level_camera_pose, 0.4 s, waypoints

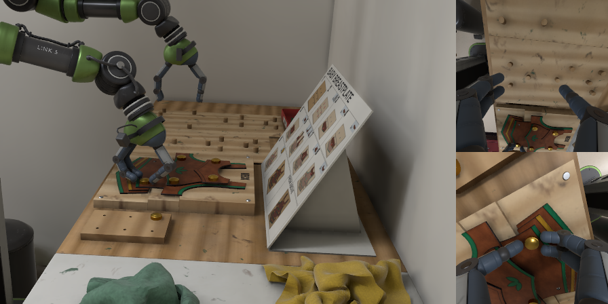R -158 450 1058, -2 100 0, -93 -2 38, 24, tips 0 -21 130, 12 20 130, -12 20 130. L -115 349 1423, -1 100 -1, 100 1 -3, 89, tips 0 53 145, 12 -52 147, -12 -53 147. Base. Camera 453, 1 33 94, 100 -4 0
R460613514498600500407498538024t500500500i500500500m500500500 L471587606499600499600501497089t500500500i500500500m500500500 B500500500

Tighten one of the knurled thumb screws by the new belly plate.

R461613514500600500401500517024 Li500499500
